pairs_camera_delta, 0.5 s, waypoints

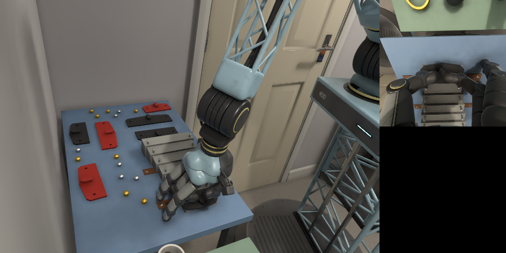R 24 187 708, -16 79 60, -93 8 -36, 8, tips 0 -18 157, 30 94 176, 0 13 160, -30 94 176. Camera 555, 11 -83 -54

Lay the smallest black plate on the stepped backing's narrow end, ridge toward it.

position x=+0 y=+3 z=+2 rotation rx=+0.0 ry=-0.1 rz=+0.0 grip=+3 thumb thumb_x=+0 thumb_y=-2 thumb_z=+0 index index_x=+0 index_y=+0 index_z=+0 middle middle_x=+0 middle_y=+1 middle_z=+0 ring ring_x=+0 ring_y=+0 ring_z=+0
